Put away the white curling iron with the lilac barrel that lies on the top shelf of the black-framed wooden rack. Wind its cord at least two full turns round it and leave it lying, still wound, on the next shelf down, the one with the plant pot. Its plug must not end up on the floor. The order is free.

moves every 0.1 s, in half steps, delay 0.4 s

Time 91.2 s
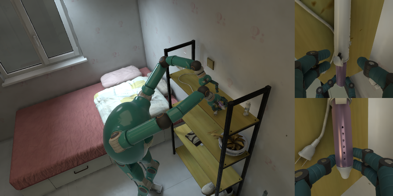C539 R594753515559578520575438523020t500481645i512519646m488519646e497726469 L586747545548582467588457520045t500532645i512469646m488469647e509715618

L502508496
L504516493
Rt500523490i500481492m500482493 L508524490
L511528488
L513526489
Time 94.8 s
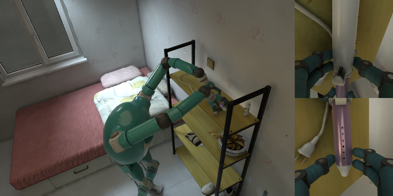C539 R594752515559579519575438523031t500475646i512524647m488523646e496726469 L591758541548581467588457521027t500522645i512478646m488477646e512715614

R476472489508504507500 L499490511497496501500
R474474490511506508500 L500488516497492501500
R474488493517510514500 L505486521497486501500
R477504501522512519500 L509484525497480501500
R480514503524512522500e500502491 L512484527496478500500
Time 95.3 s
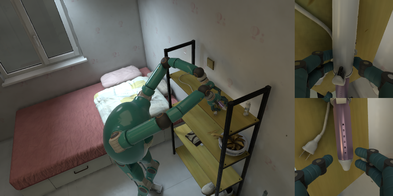C539 R591748514557579521577440519037t500472646i512527647m488527646e495724466 L591756542548581468587457522027t500522645i512478646m488477646e511715615

R483518507525512521500e502506488 L511482529496478500500e497502505
R485518506525514521500 L510478528497478501500e498502504
R486522504525514521500 L509476530497480501500e497498501
R492518502523512520500 L510470528497482501500
R494516503522510519500 L508468527497484501500
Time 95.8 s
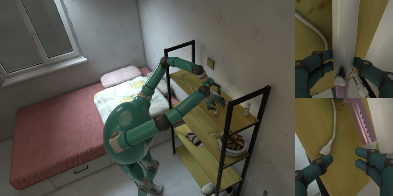C539 R585749514546583532587451500037t500472646i512527647m488527646e495723462 L593752549553581474583458538027t500522645i512478646m488477646e510715616

R495516504517510514500 L505476521497488501500
R497512501511506508500 L503484515498492499500
R498504499506502506500 L502492508
hold
hold
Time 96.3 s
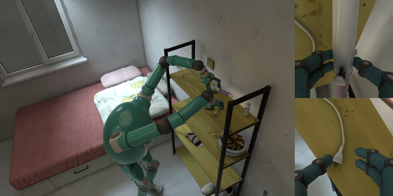C539 R583754515536582544593469482037t500472646i512527647m488527646e497728458 L596746556556581480576460551027t500522645i512478646m488477646e509714616

hold
R503504506498502499500t500503500i500497500m500497500
R507508513499502497500t500506498i500496499m500496499
R512512520497502496500t500502500i500497500m500497500 L500498500
R517516523496502495500t500506498i500495499m500496499
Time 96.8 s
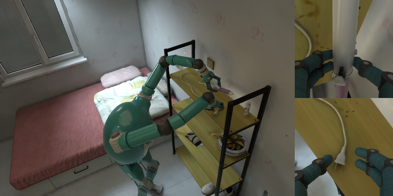C539 R582754515534582546594472480037t500472646i512527647m488527646e497728458 L596745557556580481575460553027t500522645i512478646m488477646e508714616

R514520521t500499501i500500501m500500501
R510520515499502497500
R507516508t500497501
R504510505i500501500
R502506501
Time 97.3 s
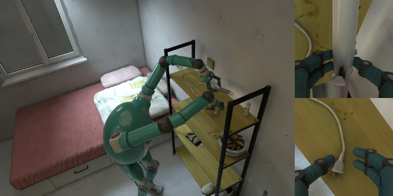C539 R585758520537582543593469479027t500478644i512522646m488523646e498730464 L596745557556580481575460553027t500522645i512478646m488477646e508714616

hold
R500500500
hold
hold
R499502502
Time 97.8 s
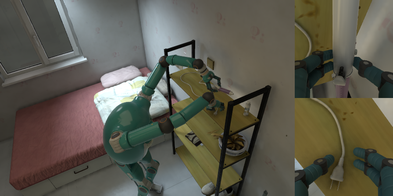C539 R587761521538582543592468478032t500475645i512524647m488524647e499732464 L596745557556580481575460553027t500522645i512478646m488477646e508714616

R499506502
R500508500
R501508498
R501510498
R501500498
hold
Rt500498501
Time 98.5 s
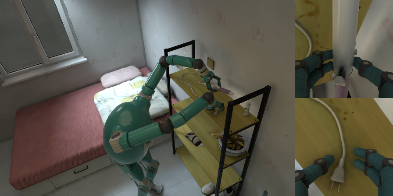C539 R586761521538582543592468478031t500475645i512524647m488524647e499732464 L596744557556580481575460553027t500522645i512478646m488477646e508714616

hold
hold
hold
R500502500t500505500i500495500m500494500
R499504502
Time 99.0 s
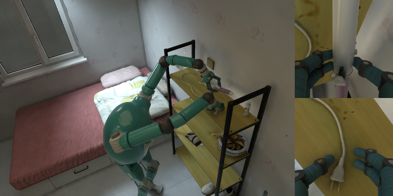C539 R587761521538582543592468478031t500475645i512524647m488524647e499732464 L596745557556580481575460553027t500522645i512478646m488477646e508714616

R500504500t500505500i500495500m500494500
R498504499t500505500i500494500m500494500
R499504497t500504500i500494500m500494500 Lt500478491
R501506498t500504501i500494500m500494500
R500506500t500504501i500494500m500494500
Rt500504501i500494500m500494500
Rt500505500i500494499m500494499
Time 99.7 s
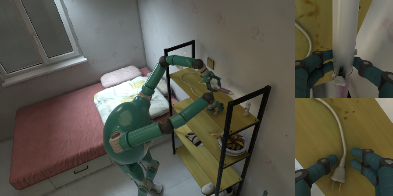C539 R586762521538582543592468479018t500482645i512518647m488517647e499732463 L596745557556580481575460553027t500522645i512478646m488477646e508714616

Rt500505500i500494500m500494500
Rt500505500i500495500m500495500
Rt500501500i500499500m500499499
Rt500508496i500495497m500492496
Rt500516490i500489493m500485492
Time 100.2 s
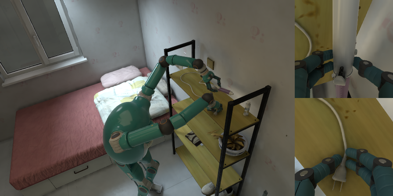C539 R586763521538582543592468478002t500490645i512509647m488509647e499732462 L596745557556580481575460553027t500522645i512478646m488478646e508714616

Rt500522486i500484491m500480489
Rt500519489i500487493
Rt500517490m500482491
hold
hold
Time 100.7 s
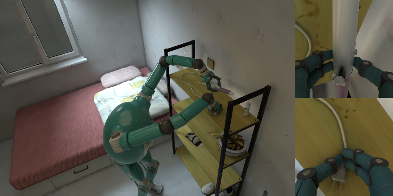C539 R586763521538582543592468478000t500496643i512503644m488507646e499732462 L596745557556580481575460553027t500522645i512478646m488478646e508714616

R500500500t500511494i500493497m500489495
R500498500t500502499i500499499m500498499
R500496500t500499500i500501500m500501500
R500494500t500497500i500502500m500503500
R500494500t500496500i500503500m500504500
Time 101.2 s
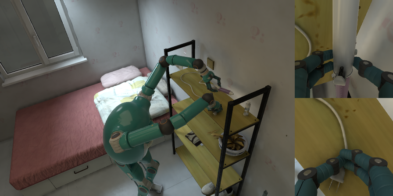C539 R586763521538582543592468479000t500496643i512501643m488506646e499732462 L596745557556580481575460553027t500522645i512478646m488478646e508714616

R499492502t500493500i500507500m500507500
R499492502t500483502i500515502m500515501
R500494500t500481502i500521502m500517500
R499498497499500502500t500484502i500518502m500514500
R497498496501502503500t500491501
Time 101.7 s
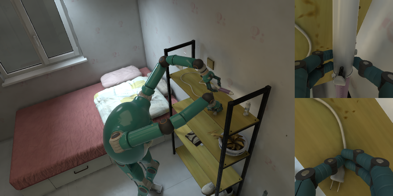C539 R586761521538582543592468479000t500492643i512505644m488510646e499732463 L596745557556580481575460553027t500522645i512478646m488478646e508714616

R497500494503504504500i500506501
R496500491503508506500t500498500
R493500487505510507500
R492498486507510508500t500499500
R492500486506510510500
